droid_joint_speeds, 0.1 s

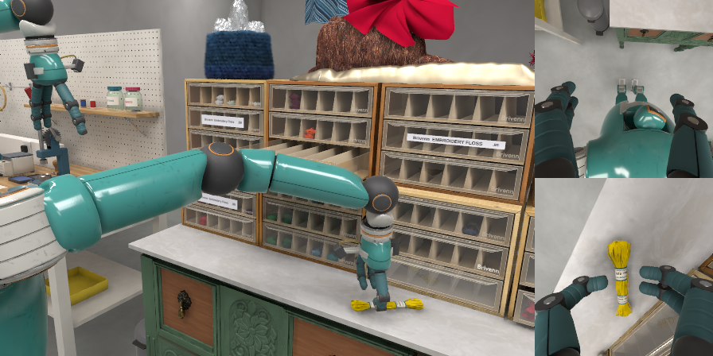R joints 106 30 127 54 80 75 83, 574 -526 946, 17 4 -98, 78 60 16, 38, tips 0 -29 130, 12 27 130, -12 27 130. L joints 155 63 -91 107 -42 95 -15, 299 89 1281, 13 0 -99, 0 -100 0, 126, tips 0 75 145, 12 -74 147, -12 -74 147. Torso joints 473. Camera -201 -775 1391, 81 54 -24, 56 -83 1

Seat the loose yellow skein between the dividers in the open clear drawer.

[-0.08, -0.03, -0.04, -0.01, 0.10, 0.00, -0.01, 0.70, 0.000, 0.000, 0.000, 0.000, 0.000, 0.000, 0.000, 0.000, 0.000, -0.01, 0.00, 0.00, 0.00, 0.00, 0.00, 0.00, 0.00, 0.000, 0.000, 0.000, 0.000, 0.000, 0.000, 0.000, 0.000, 0.000, 0.001]
